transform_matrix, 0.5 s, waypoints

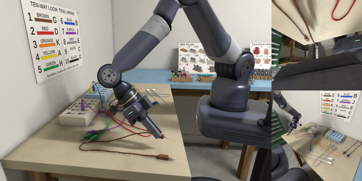R 292 322 60, -66 -4 -75, 14 -99 -7, 11. Base. Camera 193 771 349, 33 -89 -32, -94 -35 -1
matrix: 0.737 0.136 -0.662 0.292 0.146 -0.988 -0.041 0.322 -0.660 -0.066 -0.749 0.060; gripper: 0.011
base: 0.000 0.000 0.000

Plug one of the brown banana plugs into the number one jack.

matrix: 0.967 0.220 -0.130 0.409 0.242 -0.952 0.187 0.305 -0.083 -0.213 -0.974 0.130; gripper: 0.000
